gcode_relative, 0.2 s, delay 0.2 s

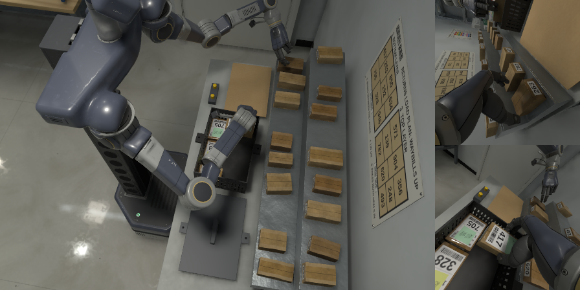R 416 82 145, -1 0 -100, 4 100 0, 52, tips 15 13 124, 24 80 125, 6 80 125, -10 43 56, -22 42 51. L 569 479 155, 64 0 -77, 0 100 0, 82, tips 15 2 124, 24 -95 126, 6 -95 125, -10 -40 66, -22 -39 60. Base. Camera 448 -649 1312, -8 47 -88, 98 18 0

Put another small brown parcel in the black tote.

T1 G91 G1 X0.1 Y0.3 Z-5.3 A0.0 B-0.1 C0.0 S36.9
T2 G91 G1 X0.0 Y0.0 Z0.0 A0.0 B0.0 C0.0 S81.7
